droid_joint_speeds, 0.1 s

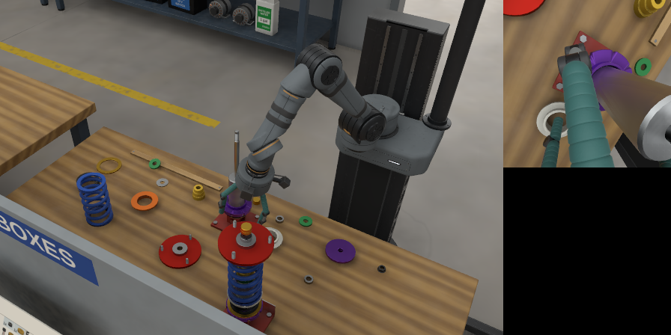R joints 0 30 32 119 -37 33 4, 481 -233 76, -6 -23 -97, -30 -92 24, 119. Torso joints 666. Base. Camera 1413 295 1159, -67 -36 -65, -49 87 2

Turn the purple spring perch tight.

[0.01, 0.01, -0.11, 0.21, -0.08, -0.22, -0.21, 0.18, 0.000, 0.000, 0.000, 0.00]
